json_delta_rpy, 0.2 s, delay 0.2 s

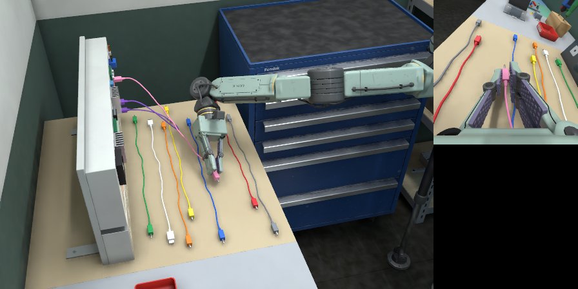R 871 188 44, -14 89 -44, 90 30 32, 12. Base. Camera 814 1185 914, 4 -78 -62, -100 -3 -3

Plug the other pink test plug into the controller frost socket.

{"arm": {"position": {"x": 12.5, "y": -22.7, "z": 25.9}, "rotation": {"roll": -0.6, "pitch": 0.8, "yaw": -8.3}, "grip": 0.00}}
